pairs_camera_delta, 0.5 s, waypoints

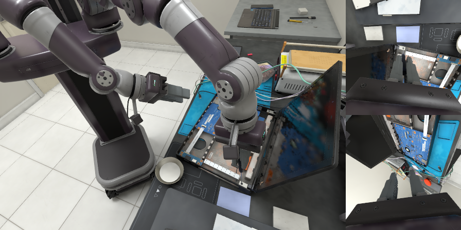R 28 -58 537, 89 12 43, -45 21 87, 31. L 168 113 442, 25 78 58, -79 -18 58, 11. Camera 1291, -10 -68 -73

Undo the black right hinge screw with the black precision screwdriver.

R: position x=+0 y=+0 z=+0 | L: position x=+0 y=+2 z=+2 rotation rx=-10.9 ry=-36.4 rz=-26.6 grip=-11
